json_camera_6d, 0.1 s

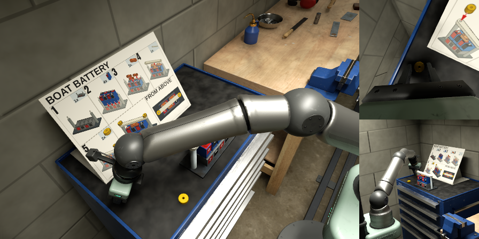R -168 205 684, -30 62 73, 15 -72 68, 39. Camera 1603, -7 -69 -72
{"arm": {"position": [-0.168, 0.205, 0.684], "rotation": [-0.943, -0.311, -0.119, 0.152, -0.721, 0.676], "gripper": 0.039}}

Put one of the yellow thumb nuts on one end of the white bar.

{"arm": {"position": [-0.168, 0.205, 0.684], "rotation": [-0.944, -0.310, -0.114, 0.152, -0.715, 0.682], "gripper": 0.000}}
